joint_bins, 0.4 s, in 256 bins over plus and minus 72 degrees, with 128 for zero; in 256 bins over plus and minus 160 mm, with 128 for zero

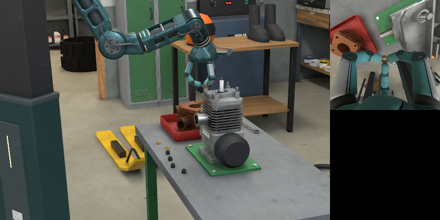R joints 50 21 90 28 -83 136, 414 -315 223, -1 0 -100, -100 3 1, 15, tips 0 -16 136, 13 8 136, -13 8 137. Torso joints 828. Base. Camera -1030 -1163 664, 78 55 -30, 57 -82 -3

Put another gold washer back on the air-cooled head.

138 145 115 126 128 134 0 128 128 128 128 128 128 128 128 128 128 128 128 128
